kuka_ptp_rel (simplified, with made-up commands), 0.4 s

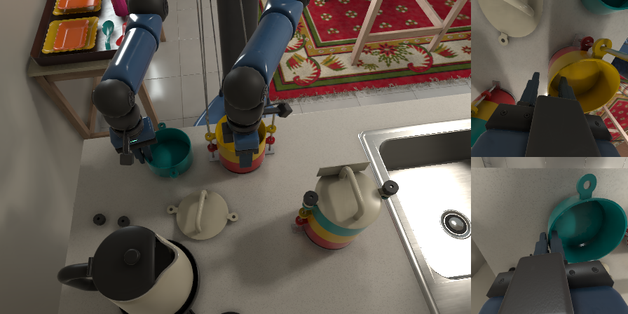R joints 4 28 71 0 -99 159, 603 -249 45, 0 0 -100, -31 95 0, 10. L joints -20 43 55 0 -98 -63, 637 9 100, 0 0 -100, -99 -12 0, 40. Torso joints 802. Base. Camera 1016 2 724, -51 -2 -86, 1 100 -3

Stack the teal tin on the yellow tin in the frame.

R: PTP_REL {A1 -0.07, A2 -0.08, A3 0.39, A4 0.00, A5 -0.31, A6 0.07}
R: GRIP(0.1)
L: PTP_REL {A1 0.01, A2 0.09, A3 0.10, A4 0.00, A5 -0.19, A6 -0.01}
